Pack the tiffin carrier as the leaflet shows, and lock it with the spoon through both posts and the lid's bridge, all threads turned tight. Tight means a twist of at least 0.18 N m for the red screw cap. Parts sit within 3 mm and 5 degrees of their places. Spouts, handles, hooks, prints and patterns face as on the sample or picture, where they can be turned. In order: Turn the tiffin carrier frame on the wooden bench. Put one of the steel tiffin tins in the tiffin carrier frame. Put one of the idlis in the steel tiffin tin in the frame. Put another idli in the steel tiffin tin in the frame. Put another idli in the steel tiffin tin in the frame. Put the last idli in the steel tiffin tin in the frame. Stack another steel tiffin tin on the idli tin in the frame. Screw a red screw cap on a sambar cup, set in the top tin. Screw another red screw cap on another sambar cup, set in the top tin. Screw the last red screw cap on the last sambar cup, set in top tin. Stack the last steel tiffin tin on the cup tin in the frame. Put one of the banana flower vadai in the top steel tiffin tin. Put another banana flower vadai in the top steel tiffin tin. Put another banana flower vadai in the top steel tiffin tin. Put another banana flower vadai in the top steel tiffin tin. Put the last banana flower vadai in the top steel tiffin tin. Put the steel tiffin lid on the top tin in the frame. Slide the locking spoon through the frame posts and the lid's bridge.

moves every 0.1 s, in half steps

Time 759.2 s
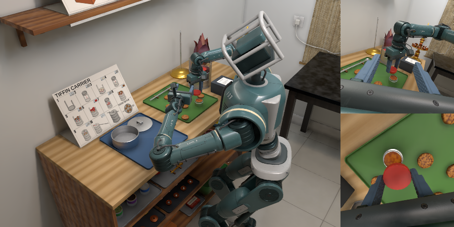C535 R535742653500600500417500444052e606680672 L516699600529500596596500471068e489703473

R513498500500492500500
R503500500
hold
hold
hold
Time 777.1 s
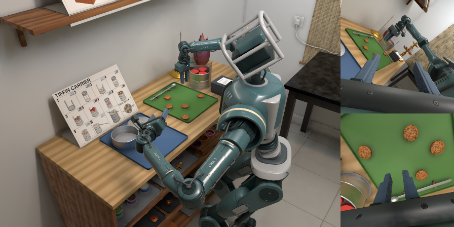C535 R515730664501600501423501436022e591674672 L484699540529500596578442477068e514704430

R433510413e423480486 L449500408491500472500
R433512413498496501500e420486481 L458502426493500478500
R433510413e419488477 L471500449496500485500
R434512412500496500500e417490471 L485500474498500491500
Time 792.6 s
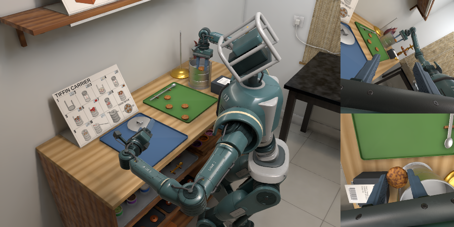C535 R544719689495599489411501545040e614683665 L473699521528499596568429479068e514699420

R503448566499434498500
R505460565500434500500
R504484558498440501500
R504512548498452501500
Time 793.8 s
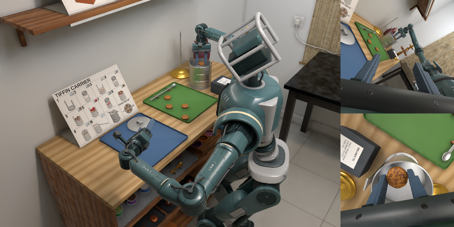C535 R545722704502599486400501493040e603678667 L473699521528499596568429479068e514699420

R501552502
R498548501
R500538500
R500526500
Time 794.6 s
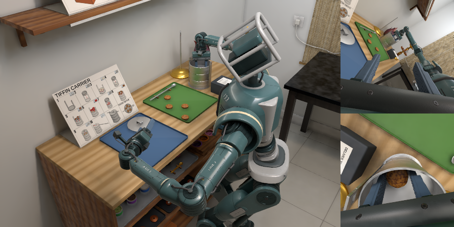C535 R545734704502599486400501493047e604681667 L473699521528499596568429479068e514699420

R500500500
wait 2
R500476500
R500450500
R495428496e492482499
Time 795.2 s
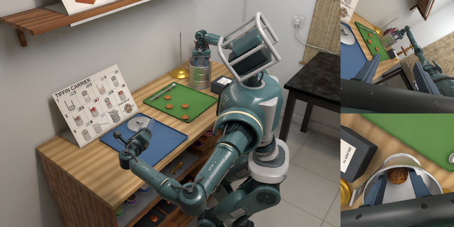C535 R545729704502599486400501493047e604680667 L473699521529499596568429479068e514699420

R484422489503504500512e487476500
R456442473507510499500
R433476456510514497500
R416504447512518496500
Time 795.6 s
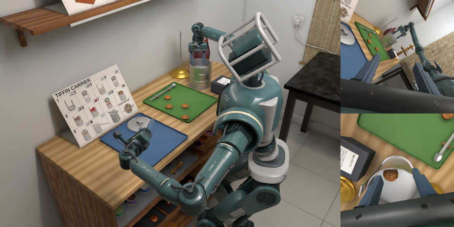C535 R537717699502599490400502499059e600676668 L473699521529499596568429479068e514699420

R412520445512520496500
R410528443512520496500
R410528443513520497500
R413528443514520499500
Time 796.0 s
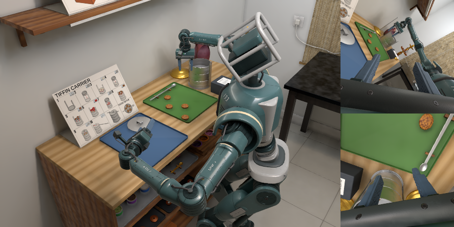C535 R518722687504600500401504514059e587673667 L473699521529499596568429479068e514699420

R414532445513520500500
R414538445513518500500e422490484
R417546448513518500500e423490479
R426558454511516501500
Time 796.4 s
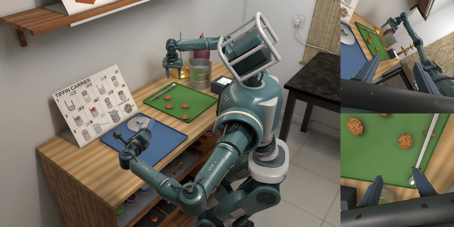C535 R500730675505599509404502528059e571671664 L472699521528499596568429479068e514699420

R439568461508514501500
R463566475506508501500
R484554489
R497530500
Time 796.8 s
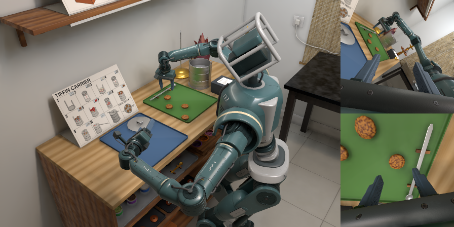C535 R491744670506599514406501534059e561675661 L472699521528499596568429479068e514699420

hold
R500500500
hold
R500502500
R500518500
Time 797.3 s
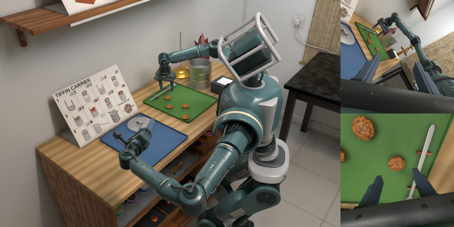C535 R491745670506599514406501534059e561675661 L473699521528499596568429479068e514699420

R500536500
R500548500
R500552500
R500542500
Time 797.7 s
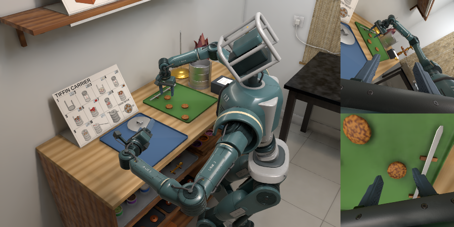C535 R491754670506599514406501534059e560679660 L473699521528499596568429479068e514699420

R500530500
R500520500
R500516500500500500480
hold
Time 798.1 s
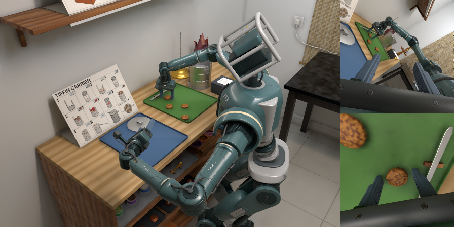C535 R491759670506599514406501534059e559681660 L473699521528499596568429479068e514699420

hold
hold
hold
hold
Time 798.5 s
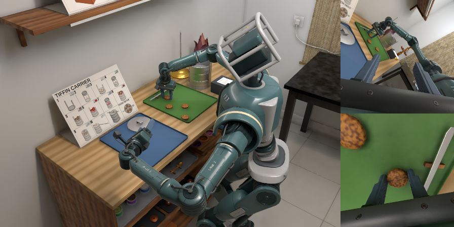C535 R491760670506599514406501534041e559682660 L473699521528499596568429479068e514699420

R501496502
R503476500
R504452502500504500500
R516426511498510501500
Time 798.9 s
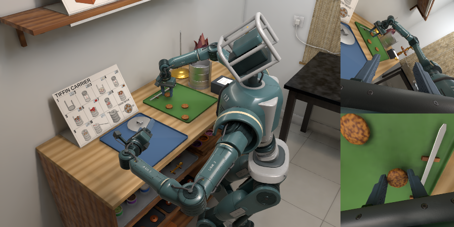C535 R492753670506599513407501536041e560680661 L472699521529499596568429479068e514699420

R532412521498518501500
R551412534498528501500
R563420542498534501500e562470518
R571430549498540501500
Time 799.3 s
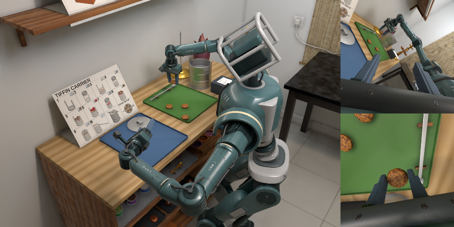C535 R501737677506599511415500552041e571673664 L472699521529499596568429479068e514699420

R576440550498542501500
R579448553497544500500
R581452556499546498500
R583452558499546498500
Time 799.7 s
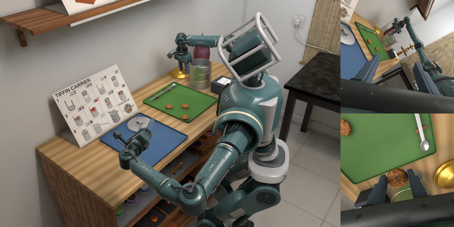C535 R518725688509599507436500577041e586672667 L473699521529499596568429479068e514699420

R583454555499546498500
R583454555500546497500
R584458556500546497500
R585462558500548497500
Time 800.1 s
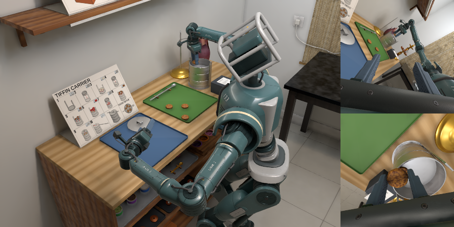C535 R536715699512599503466501594041e596674668 L473699521529499596568429479068e514699420

R585472558502548496500
R577494554502544496500
R564518544502536496500
R541536527502522499500
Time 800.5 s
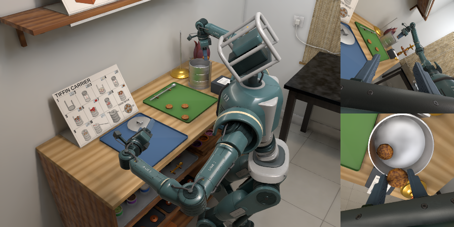C535 R552713711514599499498501600041e603676667 L473699521528499596568429479068e514699420

R516542511502508499500
R502530503
R498510501500500500500
hold
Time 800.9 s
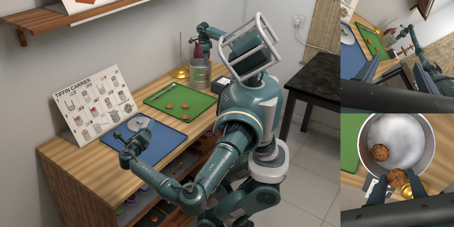C535 R554719712515599499501501600041e604678667 L472699521528499596568429479068e514699420

hold
R500520500500498500500
R500542500
R500552500500498500500
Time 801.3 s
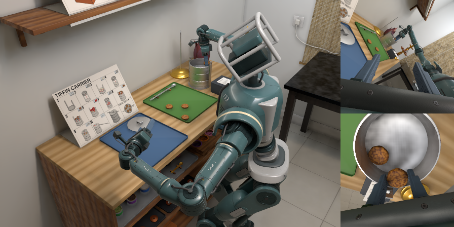C535 R554725712514599499501501600041e605679667 L473699521528499596568429479068e514699420

R500548500
R500536500
R500526500
R500520500
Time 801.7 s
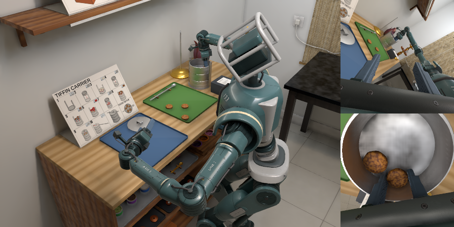C535 R554732712514599499500501600041e606680667 L473699521528499596568429479068e514699420

R500516500500500500506
R500510500
hold
hold
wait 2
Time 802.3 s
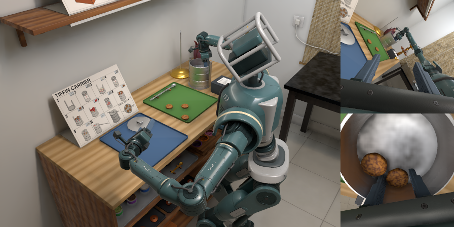C535 R554734712515599499500501600047e606681667 L473699521528499596568429479068e514699420

R500476500
R500452500
R500424500
R498410497e487478500
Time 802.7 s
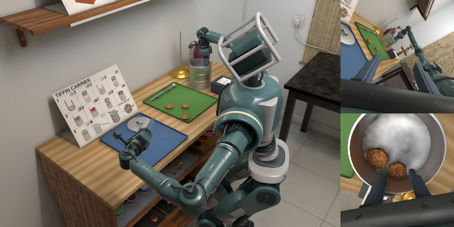C535 R554725712514599499500501600047e605679667 L473699521529499596568429479068e514699420

R489418483500510500500e487476500
R480440465501522502513
R469476440501538502500
R457506422502550503500
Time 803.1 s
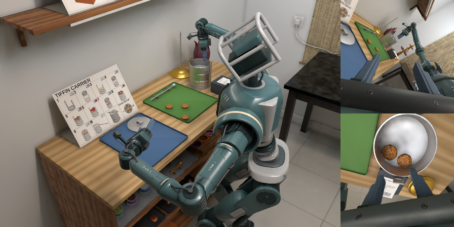C535 R551712707513599499511500599051e604676667 L472699521529499596568429479068e514699420

R451522411500558503500
R451528407500560503500
R451530407500560503500
R449530408500560503500
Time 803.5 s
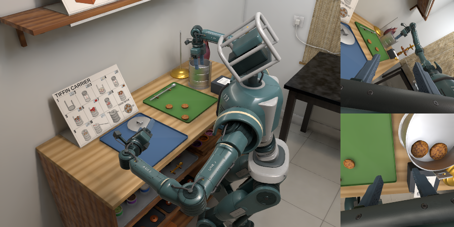C535 R540717685510599495556499583060e605678667 L473699521529499596568429479068e514699420

R449528408498560501500
R448530406498560501500e478490502
R449532408497560502500e476486501
R450534410496560501500
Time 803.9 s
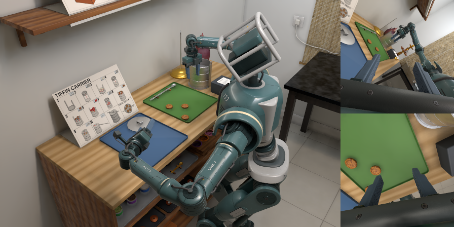C535 R529724666505599491586500551060e600676668 L473699521529499596568429479068e514699420

R453540413494558499500
R454548414496554498500
R461562427497546500500
R469570443497538500500
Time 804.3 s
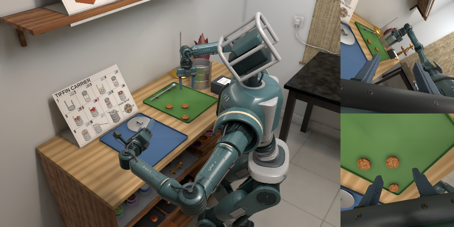C535 R519734648502599488599500515060e592675668 L472699521528499596568429479068e514699420

R483566468497524500500
R493552488
R499530498
hold
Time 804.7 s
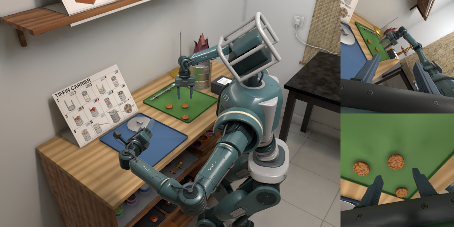C535 R517745644501599486600499504060e588676668 L473699521529499596568429479068e514699420

hold
hold
hold
R500518500
R498538501e489500499
